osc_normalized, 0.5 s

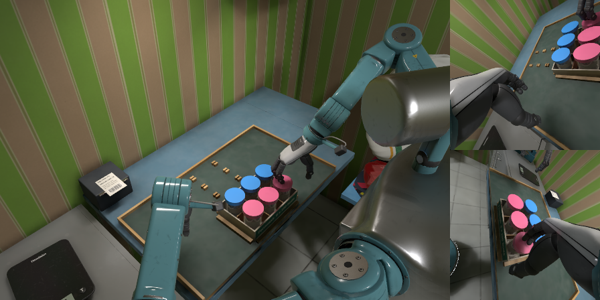R 384 -91 121, -9 -10 -99, 70 70 -14, 61, tips 15 7 125, 21 83 124, 4 83 124. L 482 247 165, 0 0 -100, -82 57 0, 65, tips 15 -7 124, 21 -87 125, 4 -87 125. Base. Camera 35 558 824, 53 -55 -64, -73 -68 -2

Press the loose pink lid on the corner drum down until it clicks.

[0.002, -0.002, 0.180, 0.000, 0.000, 0.000, -0.40, 0.000, 0.000, 0.000, -0.001, 0.012, 0.007, -0.002, 0.010, 0.004, 0.000, 0.000, 0.000, 0.000, 0.000, 0.000, -0.37, 0.000, 0.000, 0.000, 0.000, 0.000, 0.000, 0.000, 0.000, 0.000, 0.000, 0.000, 0.000]
